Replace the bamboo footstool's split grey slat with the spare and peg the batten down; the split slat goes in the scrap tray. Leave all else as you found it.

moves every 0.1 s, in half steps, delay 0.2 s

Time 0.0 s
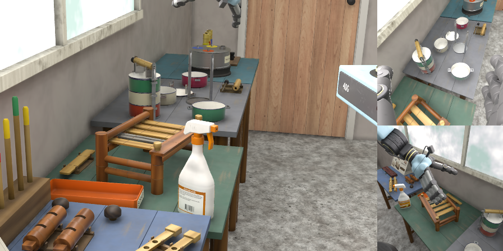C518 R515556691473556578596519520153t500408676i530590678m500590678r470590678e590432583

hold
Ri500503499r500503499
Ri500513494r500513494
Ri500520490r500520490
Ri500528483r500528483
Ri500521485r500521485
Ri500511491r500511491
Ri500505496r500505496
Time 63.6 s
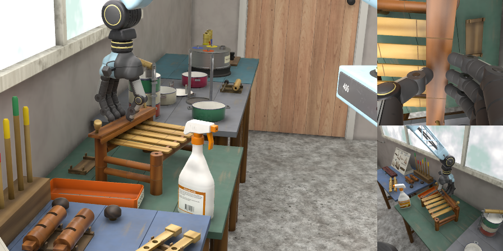C518 R456626651500600500409500541018t500477676i530519678m500519679r470519679e530478611

Rt500515494i500492497m500492497r500492497
Rt500524489i500488495m500487495r500487495
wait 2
R500488500
R500474500
R500460500
R500460500
R500476500
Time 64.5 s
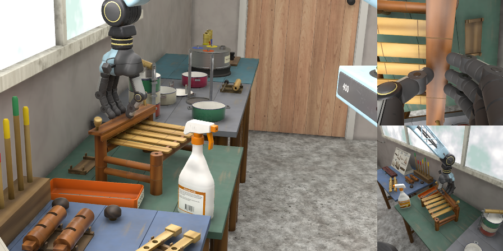C518 R456622651500600500409500541018t500477676i530518679m500518679r470518678e531475610

R500490500
hold
hold
R522492493
R548490485
R578490477
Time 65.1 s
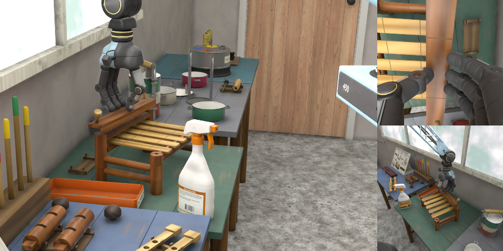C518 R456619651500600500409500541018t500477676i530518679m500518679r470518678e533473609

R596500472
R605512469498500499500
R606518467
R598524469
R590528470
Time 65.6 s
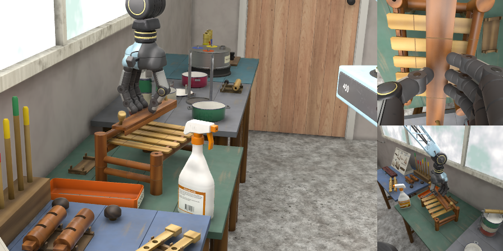C518 R477619645499600500409499541018t500477676i530518679m500518679r470518678e543462607

R571530476
R550526484
R526516491
R510506497
hold
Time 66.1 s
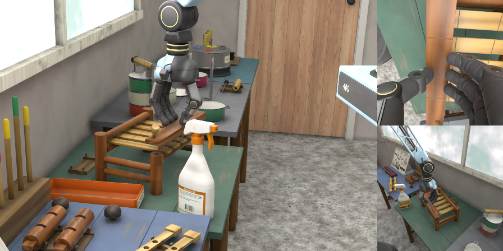C518 R495626640500600500409500541018t500477676i530518679m500518679r470518678e547459608

hold
R499506502
R502512501
R502516501
R502514501
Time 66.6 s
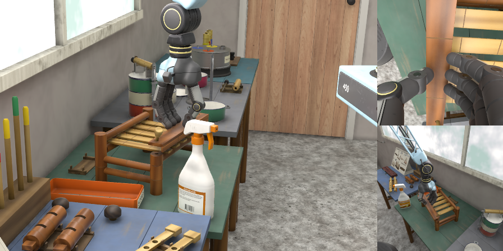C518 R496627639500600500409500541018t500477676i530518679m500518679r470518678e546460608

R501514498
R501516498
R501518498
R500516500
R500510500
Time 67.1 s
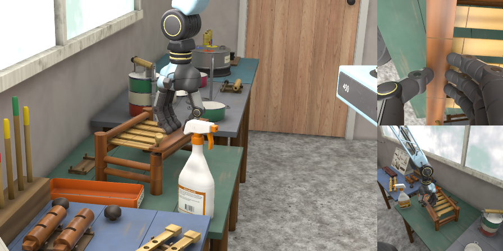C518 R496632639500600500409500541018t500477676i530518679m500518679r470518678e544462610

hold
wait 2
Rt500521490i500490495m500489495r500489495
Rt500511495i500496498m500496498r500496498
Rt500500498i500504499m500504499r500504499
Rt500495500i500506500m500507500r500507500
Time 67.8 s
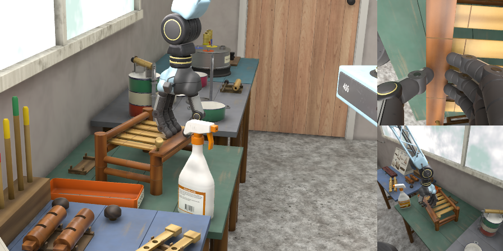C518 R496633639500600500409500541018t500477676i530519678m500518678r470518678e543463610

Rt500494500i500507500m500507500r500507500
Ri500504500m500504500r500504500
Rt500498500
hold
hold
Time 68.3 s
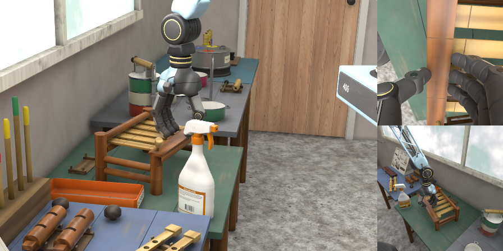C518 R496633639500600500409500541029t500473676i530525678m500525678r470525678e543463610

hold
R500488500t500496500i500504500m500504500r500504500
R500474500t500494500i500506500m500506500r500506500
R500466500t500494500
R500470500
R500482500
Rm500501500
hold
